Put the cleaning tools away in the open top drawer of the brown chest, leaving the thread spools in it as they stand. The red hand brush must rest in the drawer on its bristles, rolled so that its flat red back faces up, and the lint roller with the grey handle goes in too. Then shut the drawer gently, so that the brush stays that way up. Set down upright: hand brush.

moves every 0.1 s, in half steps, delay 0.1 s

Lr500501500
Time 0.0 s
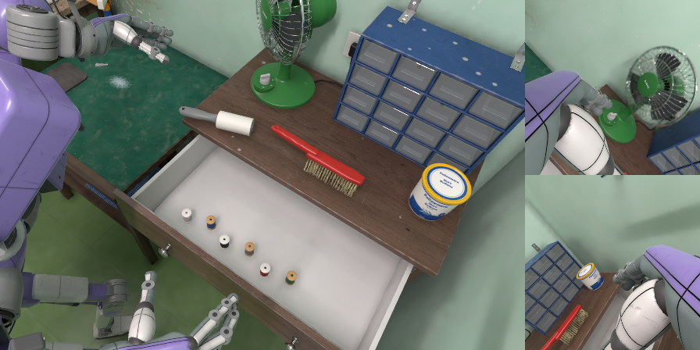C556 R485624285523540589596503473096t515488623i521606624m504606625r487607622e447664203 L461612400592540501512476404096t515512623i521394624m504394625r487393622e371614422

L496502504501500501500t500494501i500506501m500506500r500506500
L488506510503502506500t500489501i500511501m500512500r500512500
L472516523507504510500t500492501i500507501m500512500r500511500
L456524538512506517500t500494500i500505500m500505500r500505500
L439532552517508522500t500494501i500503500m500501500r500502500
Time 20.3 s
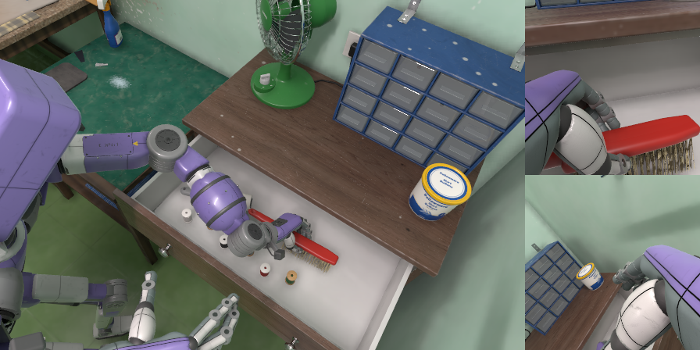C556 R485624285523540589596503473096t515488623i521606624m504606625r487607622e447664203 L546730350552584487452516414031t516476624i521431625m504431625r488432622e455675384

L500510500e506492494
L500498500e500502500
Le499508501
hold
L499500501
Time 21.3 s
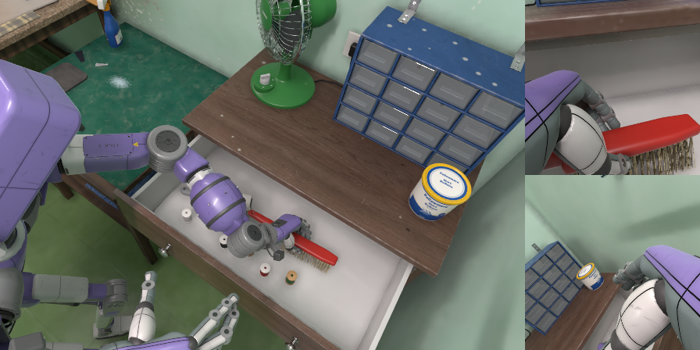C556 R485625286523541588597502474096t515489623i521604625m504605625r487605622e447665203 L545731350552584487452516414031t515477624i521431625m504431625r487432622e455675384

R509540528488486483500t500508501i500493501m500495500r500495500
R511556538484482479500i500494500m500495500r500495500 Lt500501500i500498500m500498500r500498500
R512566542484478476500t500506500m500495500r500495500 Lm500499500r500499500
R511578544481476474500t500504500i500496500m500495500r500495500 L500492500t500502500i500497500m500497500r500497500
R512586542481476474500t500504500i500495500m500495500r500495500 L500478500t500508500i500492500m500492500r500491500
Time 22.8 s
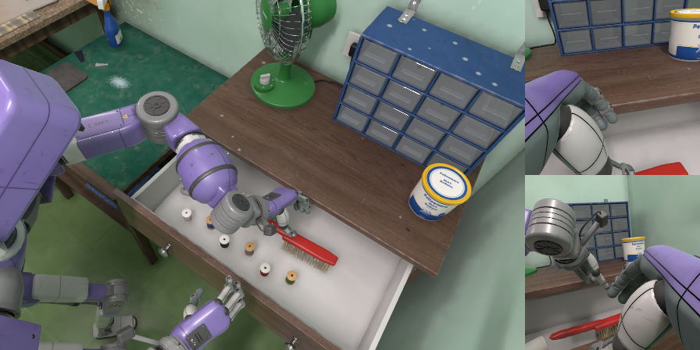C556 R490691306512561579587455521056t515510624i521580625m504582625r488582622e425698202 L536694350552584487452516414052t515487625i521420625m504420626r487419622e453655394

R497616503496494493500t500504500i500495500m500495500r500495500 L425426495
R497616503496494493500t500504500i500495500m500495500r500495500 L428428495
R497606503494496494500t500504500i500495500m500495500r500495500 L436436494
R499588504494496494500t500504500i500495500m500495500r500495500 L449450496e485458510
R499564501t500505500i500495500m500495500r500495500 L463464495e486458506
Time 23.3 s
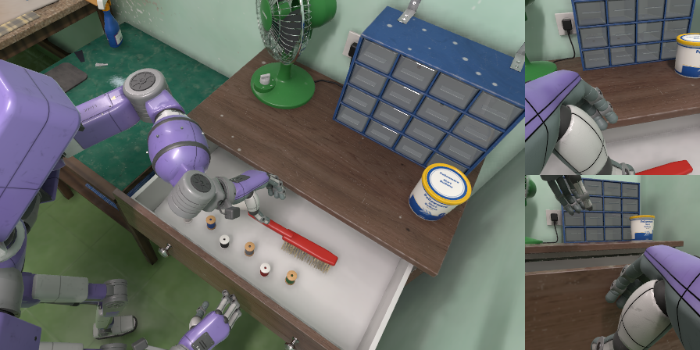C556 R489723307512564576582451528041t515517624i521572625m504573625r488573622e418705204 L516675348552584487452516414052t515486625i521420625m504420626r487419622e447643401

R500538500497498497500t500505500i500495500m500495500r500495500 L477478498e490464499
R500518500t500505500i500495500m500495500r500495500 L490492499e496484499
R501506501t500505500i500495500m500495500r500495500
Rt500505500i500495500m500495500r500495500
Rt500505500i500494500m500495500r500495500
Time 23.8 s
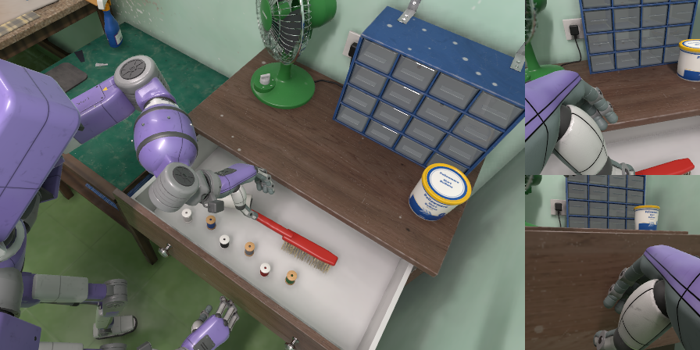C556 R489730307512565575581450530026t515524625i521564626m504566625r488566622e418706205 L512671348552584487452516414052t515486625i521420625m504420626r487419622e446639401

Rt500505500i500494500m500495500r500495500 L500500500
Rt500505500i500494500m500495500r500495500
Rt500505500i500494500m500495500r500495500
Rt499505500i500494500m500495500r500495500
Rt499505500i500494500m500495500r500495500
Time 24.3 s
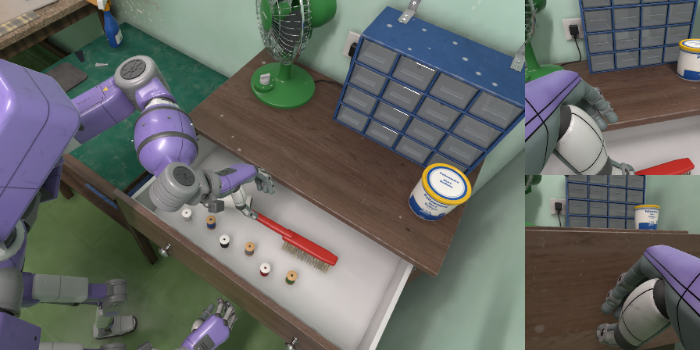C556 R489730307512565575581450530010t516531625i521555626m504558625r488558622e418706205 L512671348552584487452516414052t515486625i521420625m504420626r487419622e446639401

Rt500506500m500495500r500495500
Rt500506500m500495500r500495500
R501500501t500506500
R503500503t500506500
R504500507t501507498i500496499m500498499
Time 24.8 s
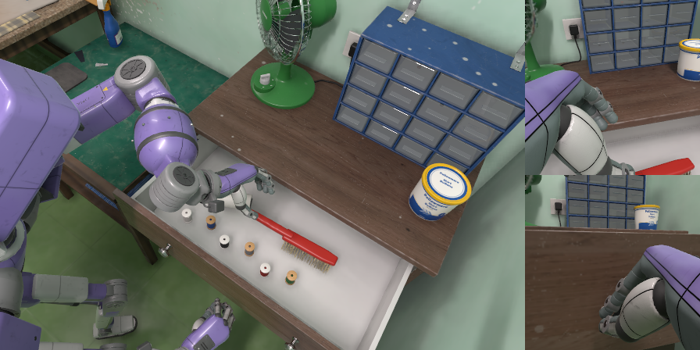C556 R489730307512565575581450530000t515539625i521551626m504551626r488551622e418706205 L512671348552584487452516414052t515486625i521420625m504420626r487419622e446639401

R506500511t502517493i499490496m500495497
R509500514t502517492i499489495
R512498517t502513495i499492497m500497499
R515498519t502507498i500497499m500499500
R515500519t501502499i500501500m500501500
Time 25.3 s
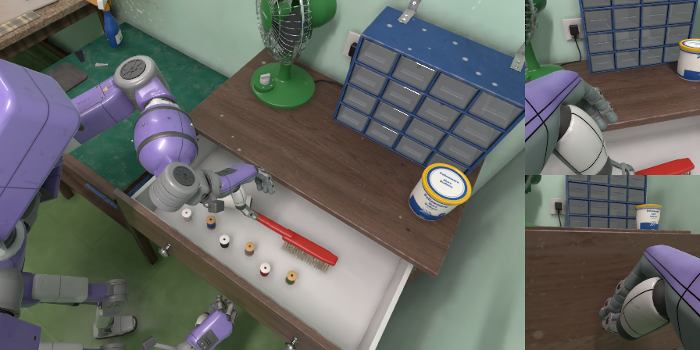C556 R491730310512565575581450530000t514542624i521549625m504549625r488551622e421709208 L512671348552584487452516414052t515486625i521420625m504420626r487419622e446639401

R513500521t501502499
R512500520i500501500
R512500520
R513500521
R516502529t501505498
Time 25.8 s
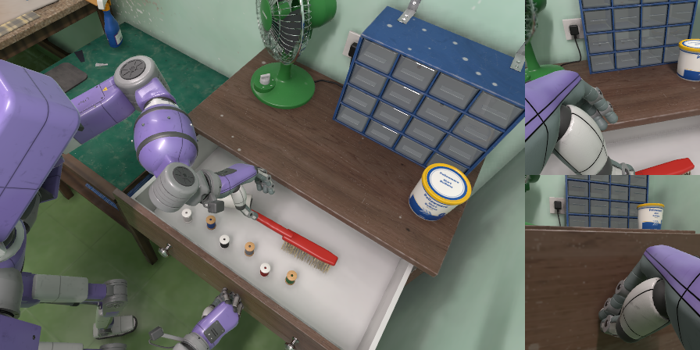C556 R494730314513565575581450530000t514538625i521546624m504545622r488551622e424712212 L512670347552584487452516414052t515486625i521420625m504420626r487419622e446639401

R519504535i501505501
R524504542
R524504545
R527504547t500507498i501507502
R528504549i501507502
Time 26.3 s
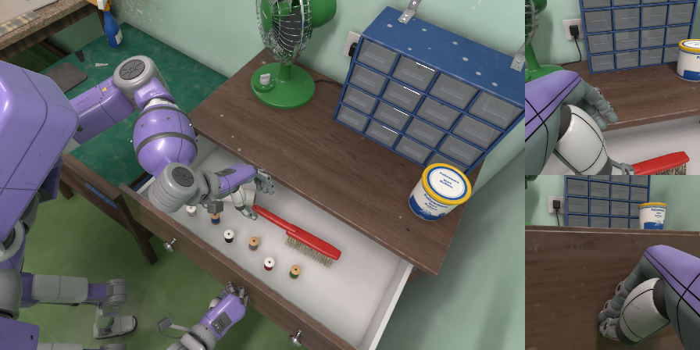C556 R499729320513565575581450530000t514536625i521544623m505542621r488551622e428716219 L512670347552584487452516414052t515486625i521420625m504420626r487419622e446639401

R528504552
R528504552
R529504550t500506498
R528504549i502507502
R529504550
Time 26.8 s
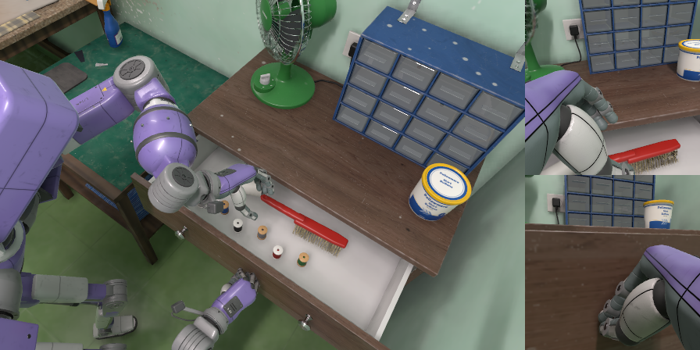C556 R505729329513565575581450530000t514535624i521544623m505542620r488551622e435718228 L512670347552584487452516414052t515486625i521420625m504420626r487419622e446639401

R528504552i502508502
R528504552i502508502
R527504550i502508502
R527504550i502508502
R527504550t500506498i502508502
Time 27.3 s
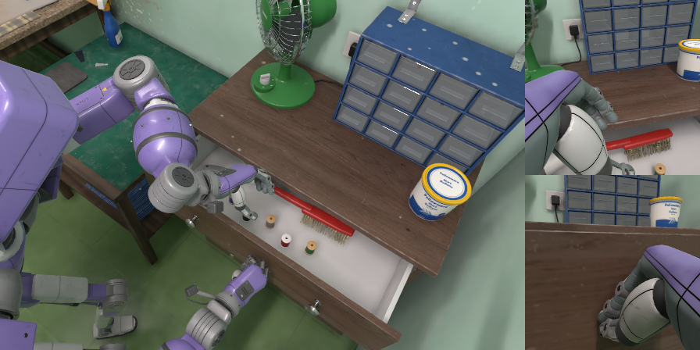C556 R511729338513565575581450530000t514535624i521544623m505542620r488550622e440719236 L512670347552584487452516414052t515486625i521420625m504420626r487419622e446639401

R528504552i502509502
R528504552i502509502
R527504550i502509502
R527504550i502509502
R528504552t499505498i502509502
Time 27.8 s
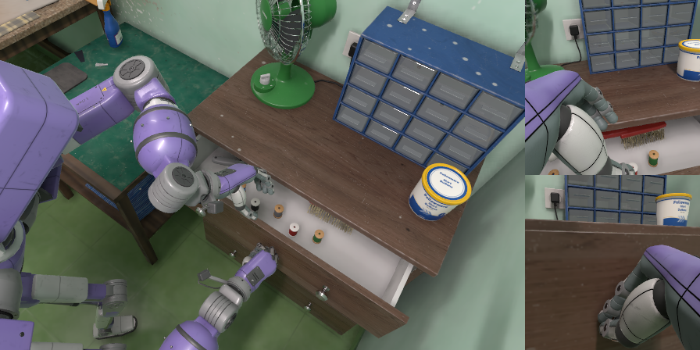C556 R518729347513565575581450530000t514535624i521544623m505542620r488550622e447718247 L512670347552584487452516414052t515486625i521420625m504420626r487419622e446639401

R528504552i502509502m499509505
R528504552i502509502
R527504550i502509502
R527504550i502509502
R527504550i502510502
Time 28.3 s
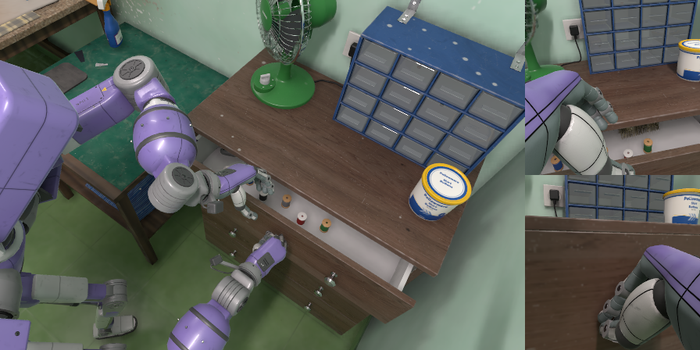C556 R524729357513565575581450530000t514535624i521543623m505541620r488550622e453716256 L512670347552584487452516414052t515486625i521420625m504420626r487419622e446639401

R528504552i502510502
R528504552i502510502
R528506552i502510502
R528506549i502510502
R525504546i502510502
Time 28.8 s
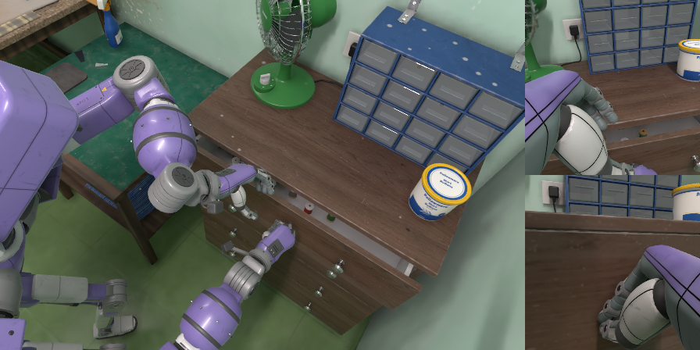C556 R531729366513565575581450530000t514535624i521543623m505541620r488550622e458710266 L512670347552584487452516414052t515486625i521420625m504420626r487419622e446639401

R521504542i502510502
R519506538i502510502
R516506535i502510502m498510505
R512506531t500505499i502510502
R511506527i502510502
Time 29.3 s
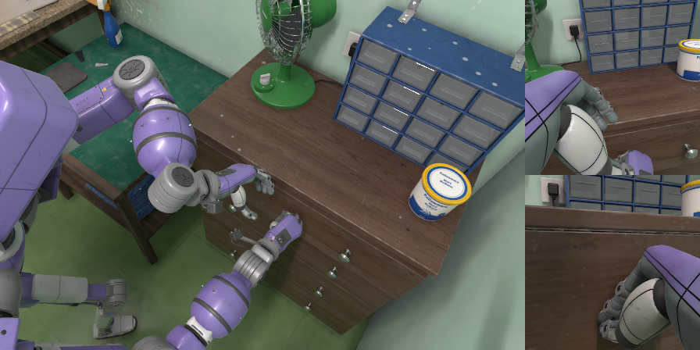C556 R535729372513565575581449530000t514535624i521543623m505541620r488550622e462704273 L512670347552584487452516414052t515486625i521420625m504420626r487419622e446639401

R508506521i502510502
R506504517t500505498i502510502
R503504514i502510502
Ri503510502
Ri503510502
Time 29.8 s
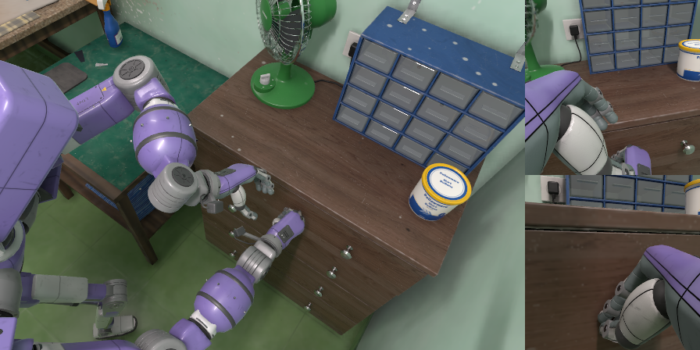C556 R536729374513565575581450530000t514535623i521543623m505541620r488550622e464702275 L512670347552584487452516414052t515486625i521420625m504420626r487419622e446639401

Rt500504499i503511502
R502504513
R503504517
R506504520
R508504524501498501500i502509504
R509504522
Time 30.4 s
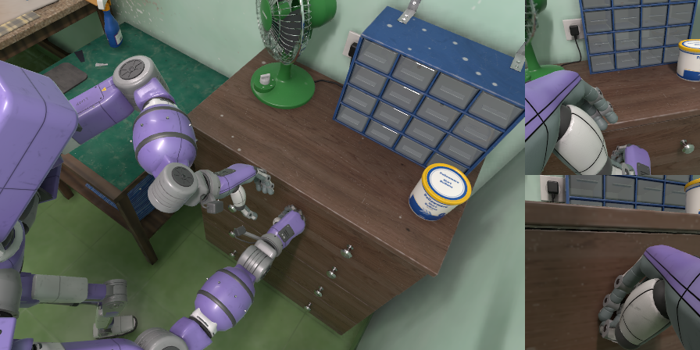C556 R537730375513565575581449530000t514535623i522545622m505541620r488550622e465700276 L512670347552584487452516414052t515486625i521420625m504420626r487419622e446639401

R508504521
R506504520i502508503
R506504522m498511505
R503504503500500500500
R504506504
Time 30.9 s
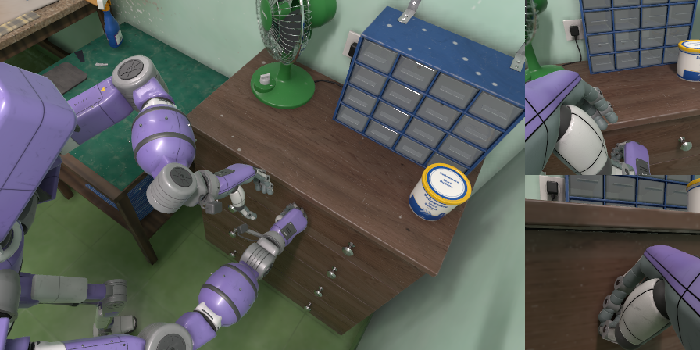C556 R539729376514564575581449529000t514533624i521543621m505539619r488547620e466698278 L511670347552584487452517414052t515486625i521420625m504420626r487419622e446639401

R506504508i502509504
hold
hold
hold
R494500506
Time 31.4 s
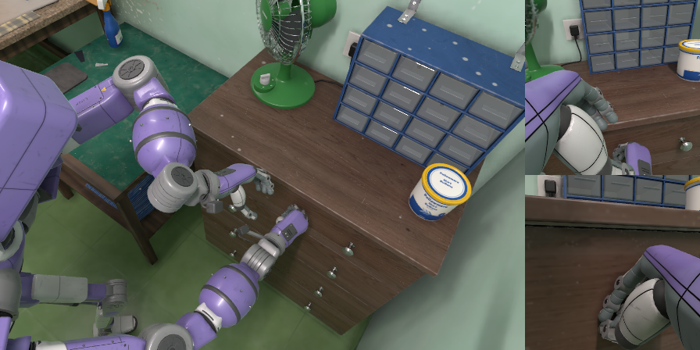C556 R539730376514565575581449529000t514534624i521544621m505540619r488549621e466697278 L512670348552584487452516414052t515486625i521420625m504420626r487419622e445639401

R487500496t499503499m498512506r499503501
R475498479t499490502i503519506m497523509r498514504
R462492458t499466503i503538506m497544509r498535504
R449482440t500453498i500551499m500550502r500546501
R439474431t501460495i499542495m502542497r501541496
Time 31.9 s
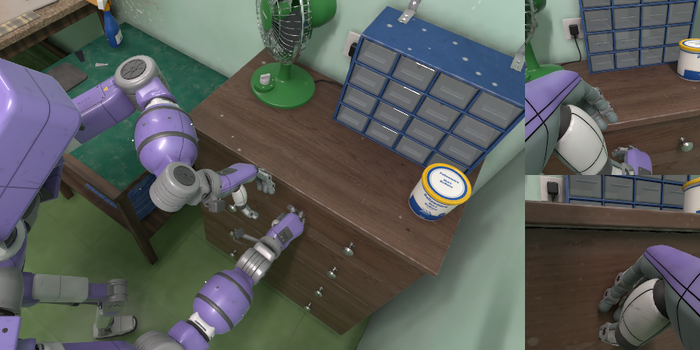C556 R533729370513565575581449530045t513515627i525575629m501576630r486574626e458710268 L512671348552584487452516414052t515486625i521420625m504420626r487419622e445639401

R435470429t501478494i497523494m502523495r502524495
R435470432500500500500t502492498i498509497
R442472442t502499500i498502499
R449478452t500501501
R462484467m501499500
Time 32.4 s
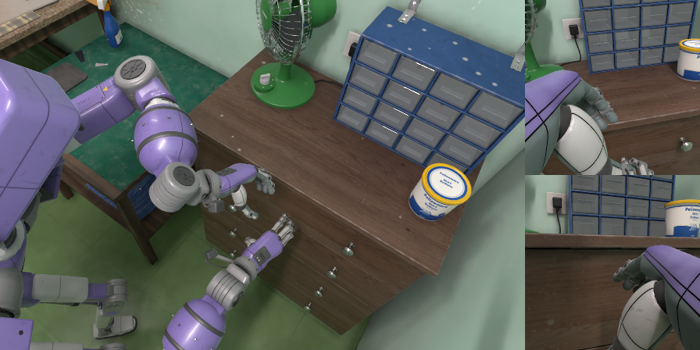C556 R519722355514565575581449529096t515485622i522607624m503607625r488606621e448719254 L512671348552584487452516414052t515486625i521420625m504420626r487419622e446639401

R477490478
Ri500499500
Rt500501500
hold
Rt501501501
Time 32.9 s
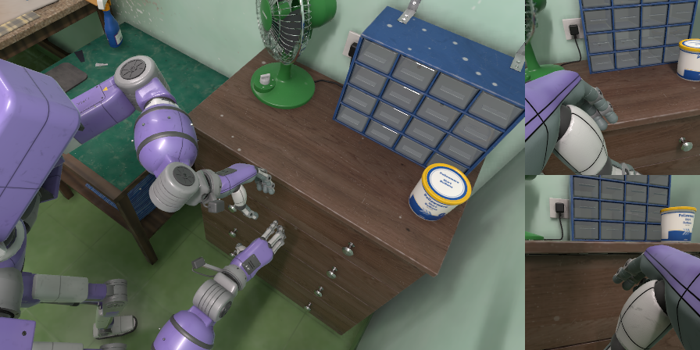C556 R514720350513565575581449529096t515487622i522606624m504607625r488607621e444721248 L512671348552584487452516414052t515486625i521420625m504420626r487419622e446639401

hold
hold
hold
hold
hold
hold
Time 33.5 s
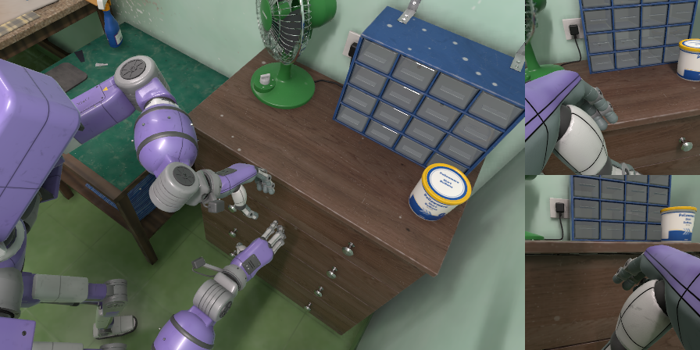C556 R514720350513565575581449529096t515488623i522606624m504607625r488607621e444721248 L512671348552584487452516414052t515486625i521420625m504420626r487419622e446639401

hold
hold
hold
hold
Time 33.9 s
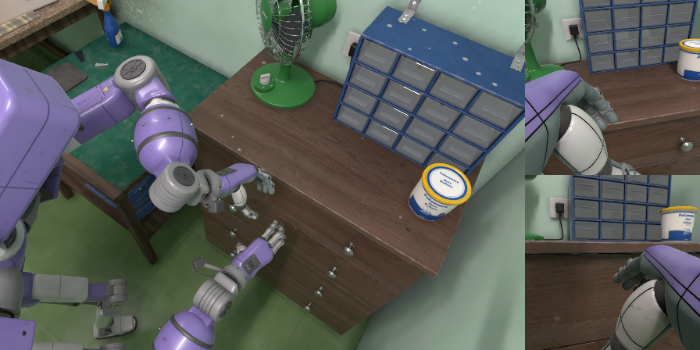C556 R514720350513565575581449529096t515488623i522606624m504607625r488607621e444721248 L512671348552584487452516414052t515486625i521420625m504420626r487419622e446639401

hold
hold
hold
hold
hold
hold
R499500499
hold
R500500500
done
